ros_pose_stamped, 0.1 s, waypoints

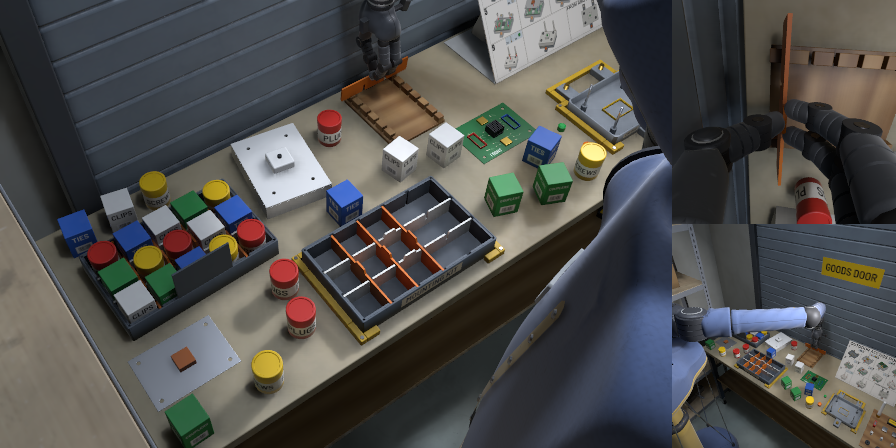R 756 -763 84, 0 1 -100, -92 39 0, 0, tips 0 -10 176, 15 10 177, -15 10 177. Base. Camera 125 452 1268, 32 -52 -79, -85 -52 0
pose: {position: {x: 0.7562, y: -0.7634, z: 0.0837}, orientation: {x: -0.554, y: 0.832, z: 0.002, w: 0.004}}
gripper: {position: 0.0000}
thumb: {thumb_x: 0.0000, thumb_y: -0.0101, thumb_z: 0.1756}
index: {index_x: 0.0152, index_y: 0.0096, index_z: 0.1774}
middle: {middle_x: -0.0152, middle_y: 0.0096, middle_z: 0.1774}
base: {forward: 0.0000, left: 0.0000, turn_left: 0.000}

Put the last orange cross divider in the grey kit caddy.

pose: {position: {x: 0.7426, y: -0.7508, z: 0.1434}, orientation: {x: -0.552, y: 0.834, z: 0.004, w: 0.004}}
thumb: {thumb_x: 0.0000, thumb_y: 0.0170, thumb_z: 0.1599}
index: {index_x: 0.0152, index_y: -0.0124, index_z: 0.1664}
middle: {middle_x: -0.0152, middle_y: -0.0124, middle_z: 0.1664}
